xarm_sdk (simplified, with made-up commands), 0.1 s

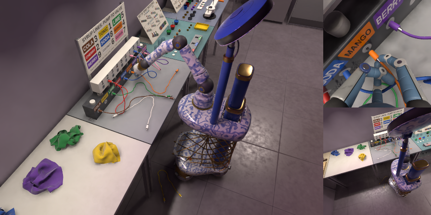R 669 -96 916, 59 -32 -74, -81 -26 -53, 20, tips 0 28 102, 9 8 147, -11 8 147. Base. Camera -143 1226 2169, 27 -62 -74, -92 -39 -1
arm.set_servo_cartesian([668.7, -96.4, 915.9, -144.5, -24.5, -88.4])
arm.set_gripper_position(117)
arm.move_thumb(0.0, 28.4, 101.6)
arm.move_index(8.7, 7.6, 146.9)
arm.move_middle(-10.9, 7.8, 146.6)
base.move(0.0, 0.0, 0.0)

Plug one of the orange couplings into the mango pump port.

arm.set_servo_cartesian([679.7, -95.2, 917.2, -144.3, -24.4, -88.4])
arm.set_gripper_position(41)
arm.move_thumb(0.0, 28.4, 101.7)
arm.move_index(0.3, 4.8, 143.1)
arm.move_middle(-1.8, 4.5, 142.7)
